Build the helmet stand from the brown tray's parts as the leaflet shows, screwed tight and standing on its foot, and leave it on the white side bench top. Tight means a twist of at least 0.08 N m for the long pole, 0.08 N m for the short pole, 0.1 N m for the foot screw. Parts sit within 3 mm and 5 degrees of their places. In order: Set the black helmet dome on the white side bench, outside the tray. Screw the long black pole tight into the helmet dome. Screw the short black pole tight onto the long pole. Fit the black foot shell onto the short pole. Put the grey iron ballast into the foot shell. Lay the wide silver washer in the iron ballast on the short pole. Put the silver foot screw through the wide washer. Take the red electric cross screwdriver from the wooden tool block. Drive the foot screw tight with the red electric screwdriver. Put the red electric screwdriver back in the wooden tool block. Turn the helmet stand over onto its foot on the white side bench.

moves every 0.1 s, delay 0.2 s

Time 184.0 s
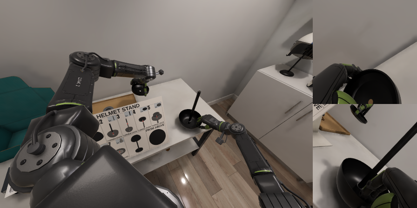C547 R569655349477593529443463573000t514538624i523551624m506552626r490543556l478541551e587604245 L474624404485599501555509417096t515520618i522385620m504388622r487391621l472396602e437550340 E537546

L539465484498516499500
L543470485498514499500t498494502i499511504m501505502r501504501
L545474486498513498500
L547477485497512497500
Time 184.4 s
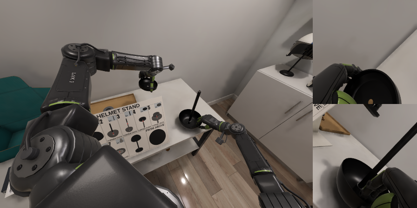C547 R569655349477593529443463573000t514538624i523551624m506552626r490543556l478541551e587604245 L489609398485599501532506406096t515520618i522385620m504388622r487391621l472396602e437543339 E537546

L547478482498511496500e523489503
L544479478499510496500e521489502
L543480473499511496500e518490501
L539480468499511496500e514490500
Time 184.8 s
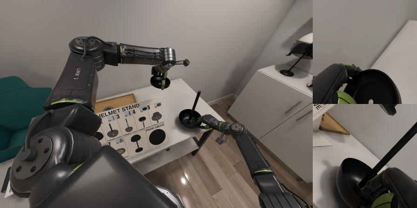C547 R569655349477593529443463573000t514538624i523551624m506552626r490543556l478541551e586604245 L509599391489599500516502401096t515521618i522386620m504388623r488392621l472396602e445539341 E537546

L536481464499511495500
L532481462499510496500
L530482461499510496500
L526484466500509496500
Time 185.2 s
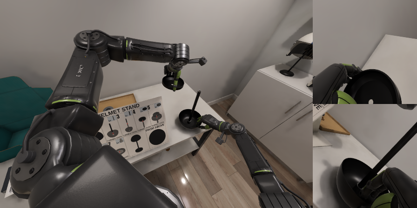C547 R569655349477593529443463573000t514538624i523551624m506552626r490543556l478541551e586604245 L526592378496600500499500400096t515521618i522386620m504388623r488392621l472396602e451535341 E537546

L520488473500506497500e510493499
L511493484500503499500e507494499
L504496493e503496499
L500498498
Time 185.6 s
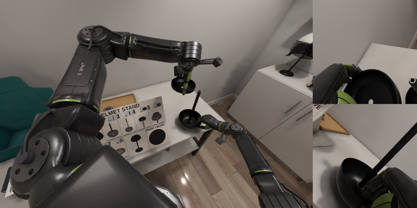C547 R569655349477593529443463573000t514538624i523551624m506552626r490543556l478541551e586604246 L536587366500600501488501401096t515521618i522386620m504388623r488392621l472396602e456532341 E537546

hold
hold
hold
hold
L501499499t499493501i498509503m501504500r500504501
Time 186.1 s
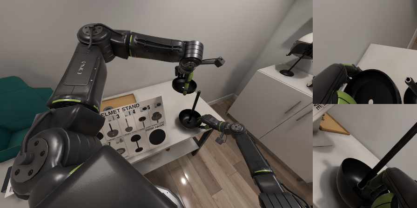C547 R569655349477593529443463573000t514538624i523551624m506552626r490543556l478541551e586604246 L536586365500600501488501401096t515521618i522386620m504388623r488392621l472396602e456531340 E537546

hold
hold
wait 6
L511498497500501499500
L522498496
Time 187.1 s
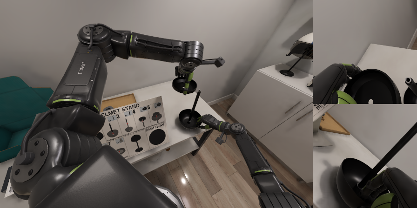C547 R569655349477593529443463573000t514538624i523551624m506552626r490543556l478541551e586604246 L537586365500600501488501401096t515520618i521386620m504388622r488392621l472396602e457531340 E537546

L530498495501500499500
L532497494
L532498494501500499500t497494502i500509503m500505501
L529499494501500499500
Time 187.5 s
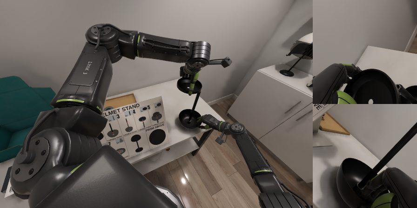C547 R569655349477593529443463573000t514538624i523551624m506552626r490543556l478541551e586604246 L544586365501600501487501401096t515520618i521386620m504388622r487392621l472396602e464531341 E537546

L521501496
L512503497501500499500
L505502498
hold
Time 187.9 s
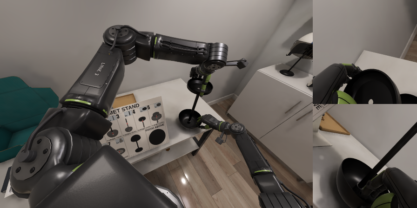C547 R569655349477593529443463573000t514538624i523551624m506552626r490543556l478541551e586604246 L556587363502600501487502401096t515521618i521387620m504388622r488392621l472396602e475532339 E537546

hold
hold
hold
hold
L499500498
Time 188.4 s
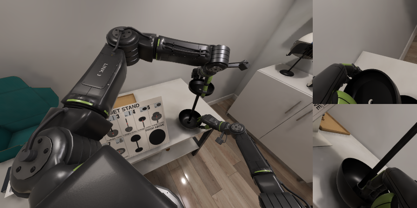C547 R569655349477593529443463573000t514538624i523551624m506552626r490543556l478541551e586604245 L558588363502600502487502401096t515521618i521387620m504388622r488392621l472396602e476532339 E537546

L499502498e501500500
L500504498e501501500
L500503498e503502500
L500504498e502502500
Rt503512496i498492497 L500503499
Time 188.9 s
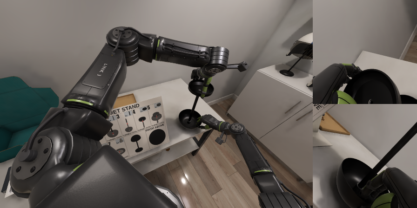C547 R569655349477593529443463573000t514538624i523551624m506552626r490543556l478541551e586604246 L558589363503600502487502401096t515521618i521387620m504388622r488392621l472396602e476532339 E537546

hold
hold
hold
Lt501497502i500504502m500502501r500502501
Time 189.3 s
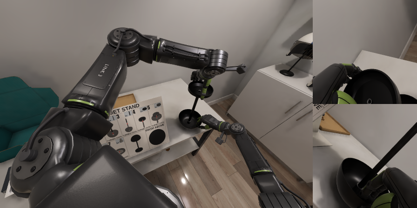C547 R569655349477593529443463573000t514538624i523550624m506552626r490543556l478541551e586604246 L558591363502600502487502401096t515521618i521387620m504388622r488392621l472396602e476533339 E537546

Lt500501500i500500501m500500501r500500501
Lt500502499i500498498m500498498r500498499l500498499
L499499498t501504497i500497497m500496496r500497498l500495497
Lt501504497i500494495m500494495r500491494l500492494
Lt497504497i500496497m500494496r500489493
Lt499501499m500496498r500492495
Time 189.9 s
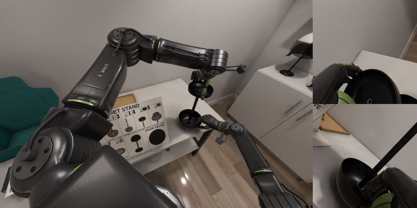C547 R569655349477593529443463573000t514538624i523550624m506552626r490543556l478541551e586604246 L558591363503600502487502401096t516524617i522384618m504386620r487390620l472393600e476533339 E537546

Lr500496497l500496497
hold
Ll499496497
Ll499496496
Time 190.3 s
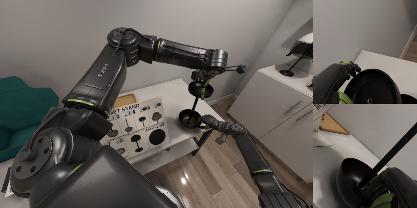C547 R569655349477593529443463573000t514538624i523550624m506552626r490543556l478541551e586604246 L558591363502600502487502401096t515527614i522380615m504380617r487380614l473389597e476533339 E537546

hold
hold
L500488499
L499478499
L491476499499498499500
